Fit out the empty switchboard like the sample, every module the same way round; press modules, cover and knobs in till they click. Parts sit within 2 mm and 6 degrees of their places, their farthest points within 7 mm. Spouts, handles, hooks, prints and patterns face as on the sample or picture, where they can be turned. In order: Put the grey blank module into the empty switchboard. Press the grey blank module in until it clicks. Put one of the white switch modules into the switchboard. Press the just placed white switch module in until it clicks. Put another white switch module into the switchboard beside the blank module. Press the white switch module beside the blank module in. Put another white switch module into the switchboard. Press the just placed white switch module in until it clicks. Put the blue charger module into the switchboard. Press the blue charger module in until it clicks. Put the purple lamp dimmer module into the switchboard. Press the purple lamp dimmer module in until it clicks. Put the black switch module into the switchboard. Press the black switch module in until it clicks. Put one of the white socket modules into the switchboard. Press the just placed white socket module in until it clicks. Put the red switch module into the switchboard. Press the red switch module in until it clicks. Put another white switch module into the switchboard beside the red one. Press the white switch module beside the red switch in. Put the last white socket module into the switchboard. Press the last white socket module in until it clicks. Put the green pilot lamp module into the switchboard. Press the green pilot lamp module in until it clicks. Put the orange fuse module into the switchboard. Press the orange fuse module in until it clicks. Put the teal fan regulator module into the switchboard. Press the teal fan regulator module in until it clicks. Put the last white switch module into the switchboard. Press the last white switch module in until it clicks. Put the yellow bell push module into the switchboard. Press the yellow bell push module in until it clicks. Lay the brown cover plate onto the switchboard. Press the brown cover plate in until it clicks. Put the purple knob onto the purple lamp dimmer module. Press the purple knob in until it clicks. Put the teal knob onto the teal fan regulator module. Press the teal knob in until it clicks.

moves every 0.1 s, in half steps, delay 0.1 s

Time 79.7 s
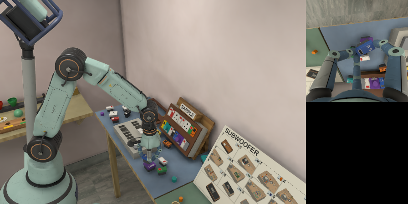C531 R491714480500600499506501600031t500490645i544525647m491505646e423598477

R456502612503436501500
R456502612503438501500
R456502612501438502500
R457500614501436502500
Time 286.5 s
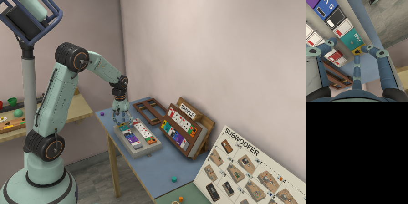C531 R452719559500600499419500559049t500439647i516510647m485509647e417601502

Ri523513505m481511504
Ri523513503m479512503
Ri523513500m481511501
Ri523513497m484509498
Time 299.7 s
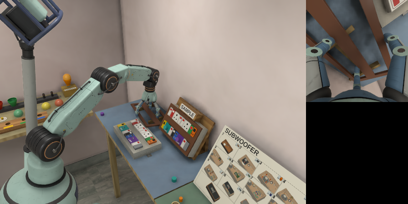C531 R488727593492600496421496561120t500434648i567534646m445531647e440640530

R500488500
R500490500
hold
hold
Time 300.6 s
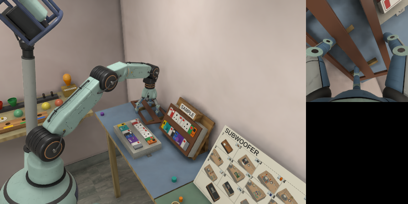C531 R487721593492600496421496561119t500436649i568533646m445530647e439638530

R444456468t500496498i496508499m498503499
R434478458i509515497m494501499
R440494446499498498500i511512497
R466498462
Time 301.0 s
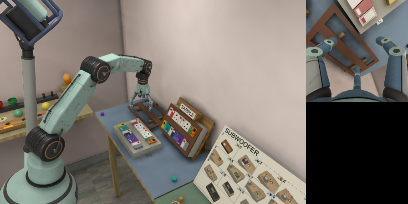C531 R475711585493600497421497561114t500436647i558534648m445533647e430618519

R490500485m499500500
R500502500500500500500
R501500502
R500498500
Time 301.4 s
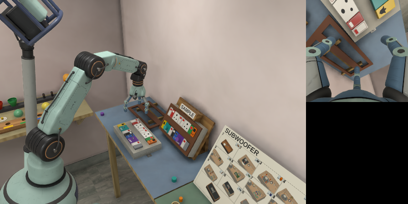C531 R472711582494600497421497561118t500435647i561535647m444533646e429616518

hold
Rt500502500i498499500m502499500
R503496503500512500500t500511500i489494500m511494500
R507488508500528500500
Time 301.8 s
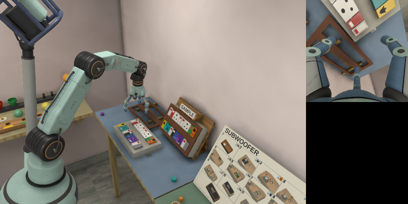C531 R472711582494600497421497562116t500436647i560535647m445532646e429616518

R517486515501552497500i489494500m511494500
R524490523500576496500t500503500i489494500m511494500
R530496527500592496500t500502500i489494500m510494500
R531500529499598498500t500504500i490494500m504497500
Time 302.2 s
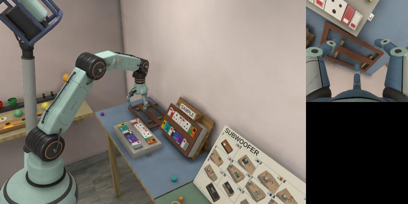C531 R477709586495600500464498593085t500446647i544526647m460523646e430619520

R533500530499602496500t500507500i495497500m504497500
R533500528499602496500t500509500i496497500
R531506529499602496500t500501500i498499500
R531514529497602497500t500511498i483490496m516491496
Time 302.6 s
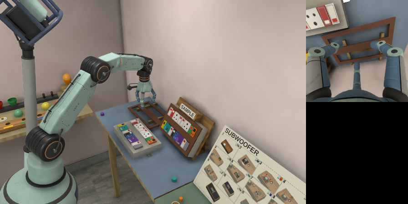C531 R483709592498600501530499595072t500454647i538522647m463521647e433624523

R531538529497594497500t500503500i498499500m502499500
R527566524497582497500t500515497i485491496m514492496
R517572517499556498500t500500501i506503502m493504502
R507558508502528499500
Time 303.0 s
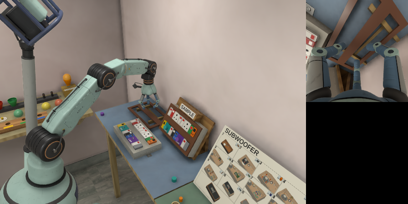C531 R489719597500600499582501558049t500464645i527516645m474515644e437635530

R503532501
R500512500t500498500
R500504500
hold
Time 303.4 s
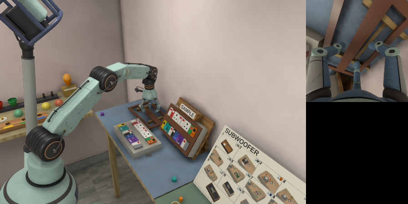C531 R490725598500600500585500552065t500459647i535520647m465520647e438639531

hold
R499508498
R499520498
R499526498497500499500
R500526500
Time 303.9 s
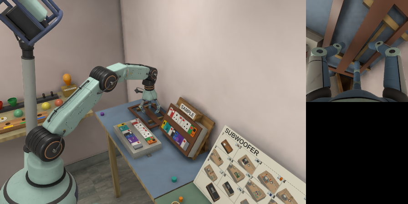C531 R490727597500600500585500552065t500459647i535520647m465520647e439640531

R500518500500500500500
hold
hold
hold
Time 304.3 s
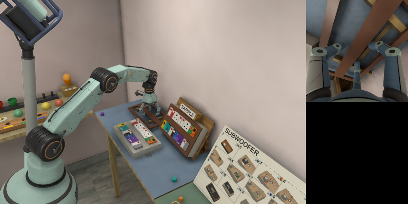C531 R490731597500600499585500552065t500459647i535520647m465520647e439641532

Rt500502500i497499500m503499500
Rt500505500i495498500m505497500
Ri495497500
Rt500505500i495497500m505497500
Rt500505500i495497500m505497500
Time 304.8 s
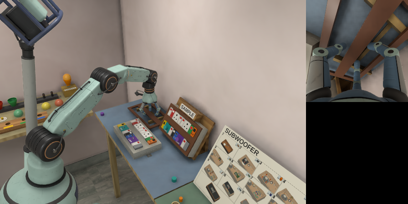C531 R490731597500600499585500552057t500463647i532518647m469518647e439641532

Rt500505500i495497500m505497500
Rt500505500i495497500m505497500
Rt500505500i495497500m505497500
Rt500499500i495497500m501500500
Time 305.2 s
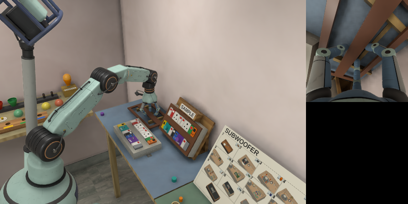C531 R490731597500600499585500552046t500468647i527515647m474515647e439641532

Ri494496499
Rt500499499i494496499
Ri494496499
Ri494496499
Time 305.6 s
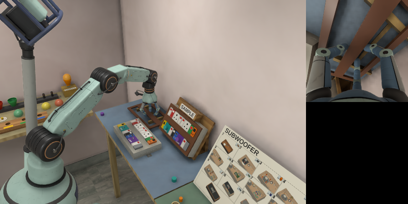C531 R490731597500600499585500552044t500467647i523514647m475515647e439641532

Ri494496499
Rt500501500i494496499
Ri494496499
Rt500501500i494495499
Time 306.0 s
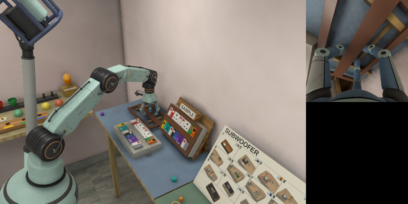C531 R490731597500600499585500552042t500466647i519512648m475515647e439641532

Rt500501500i494495499
Ri494495499
Ri493495499
Ri493494498
Ri492494498
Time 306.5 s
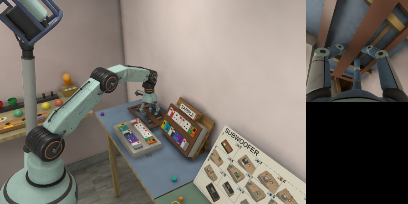C531 R490731597500600499585500552040t500464647i515510649m475515647e439641532

Ri492494498
Ri492493498
Ri491493497
Rt500503499i494494496m502498499
Rt500510497i487490491m510494496
